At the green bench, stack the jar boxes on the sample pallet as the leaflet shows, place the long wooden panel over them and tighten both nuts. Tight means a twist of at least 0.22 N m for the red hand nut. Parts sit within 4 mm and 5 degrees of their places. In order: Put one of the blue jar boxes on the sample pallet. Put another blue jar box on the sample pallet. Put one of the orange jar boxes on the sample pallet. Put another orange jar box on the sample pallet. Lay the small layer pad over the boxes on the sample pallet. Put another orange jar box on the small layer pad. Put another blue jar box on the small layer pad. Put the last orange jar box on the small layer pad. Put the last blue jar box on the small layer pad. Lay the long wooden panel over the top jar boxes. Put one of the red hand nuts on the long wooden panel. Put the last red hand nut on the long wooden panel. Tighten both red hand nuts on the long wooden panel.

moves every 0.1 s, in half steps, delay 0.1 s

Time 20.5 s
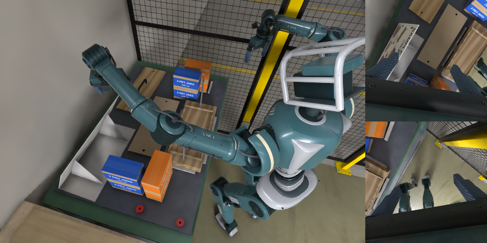C553 R606671488501600500587499550110e677628466 L441647399501595530600497505110e495624340

L459512481506464500500
L460512479504464502500e493516487
L461512481504464502500e493514489
L461514481504464502500
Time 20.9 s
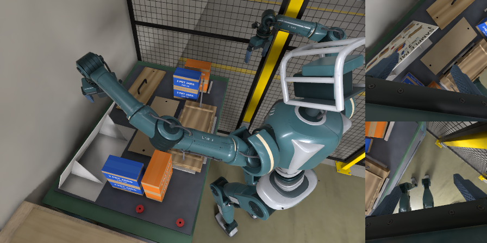C553 R606671488501600500587499550110e677628466 L433650395491594533595498532110e494627337

L460512479504464502500
L460512479504464502500
L460514479504464502500e492514497
L460514479504464502500
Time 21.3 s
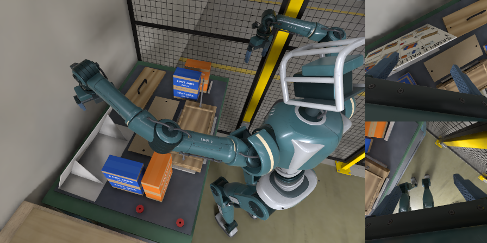C553 R606671488501600500587499550110e677628466 L424653391481593532583497556110e493628335

L460512479504464502500
L460512479502464502500
L462512479502466504500
L463512481502468504500
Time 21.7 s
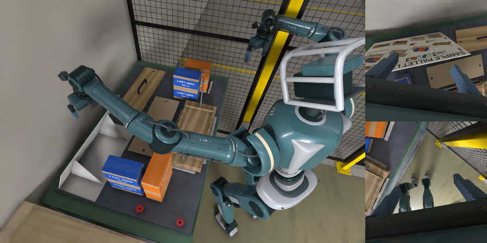C553 R606671488501600500587499550110e677628466 L415655386472592527564497576110e492631336

L467510481502470502500
L477506488502478502500
L485504493502486502500
L492502495
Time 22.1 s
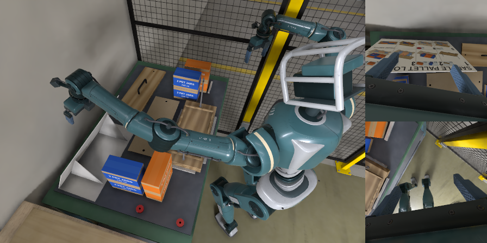C553 R606671488501600500587499550110e677628466 L409657383465591522548497588110e492631339

hold
hold
R500490500
R500476500
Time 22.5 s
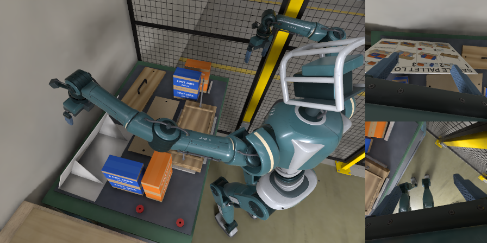C553 R606671488501600500587499550110e677628466 L408658383465591522547497588110e492632339

R500456500
R500446500
R500454500
R500470500
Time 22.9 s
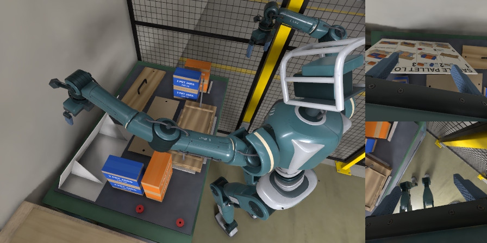C553 R606660488501600500587500550110e675624465 L408658383465591522547497588110e492631339

R500486500
hold
hold
hold
B500499503
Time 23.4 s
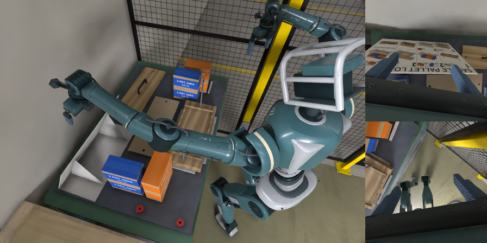C553 R606659488501600500587499550110e674623464 L408658383465591522547497588110e492631339

B501497511
B502495522
B503493534
B505490545
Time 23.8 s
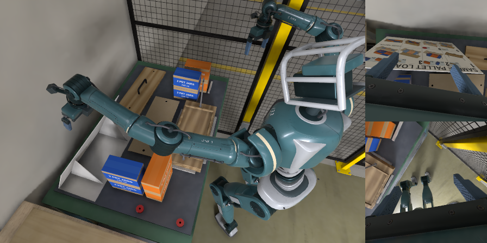C553 R599659489501600500583500555110e669623469 L409657371463591520542497591110e494631332

B506487555
B506486563
L500500500 B507485569
B508484573
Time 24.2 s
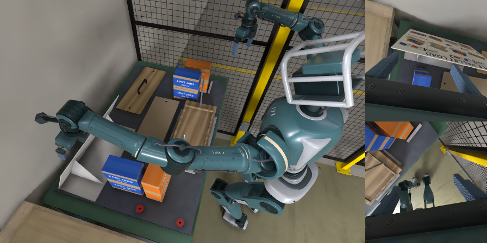C553 R582659488501600500574500568110e657623478 L412657342461591514527497596110e501632320

B508483576
B508483578
B508483577
B508484574
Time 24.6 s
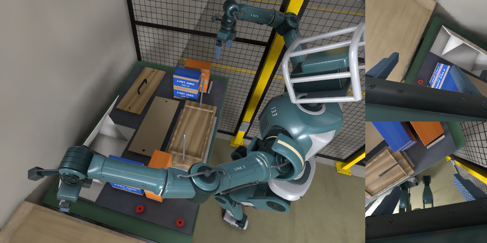C553 R557659483501600500556499583110e632623490 L425658302458591505504497600110e517632301

B507485569
B507486562
B506488554
B504490545
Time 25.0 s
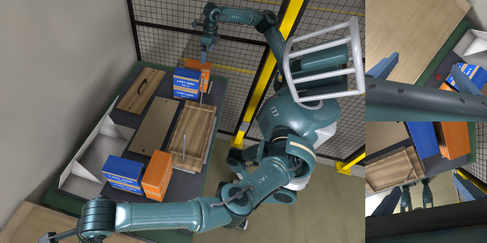C553 R537659474501600500538499592110e608623496 L444658270458591496484497599110e535632287

B503492534
B502495523
B501497511
hold
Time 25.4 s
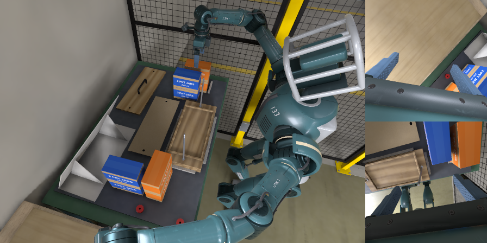C553 R528659468501600500529499596110e595623497 L455658256459591492475497597110e545632281

hold
hold
hold
L497504512500502500480
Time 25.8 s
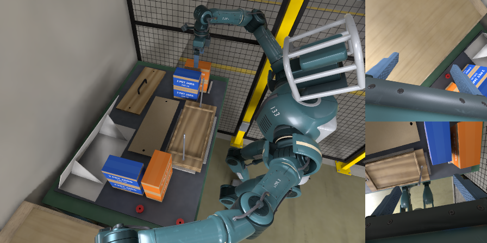C553 R528659468501600500529499596110e594623497 L455658257459591492475497597110e546632281

L496506528500504500500
L492512552500508498500e503512492
L488520573500512498500e503512492
L485524589500516498500
